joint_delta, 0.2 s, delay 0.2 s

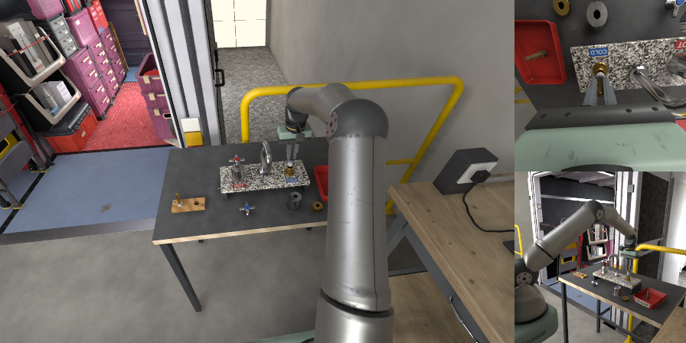R joints 17 48 17 70 -14 64 1, 678 -89 149, 1 0 -100, 1 100 0, 10. Torso joints 540. Base. Head -8 44. Camera 14 138 735, 71 -10 -70, -15 -99 0

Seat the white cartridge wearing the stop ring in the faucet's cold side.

R498513496509498478503490 B500500500
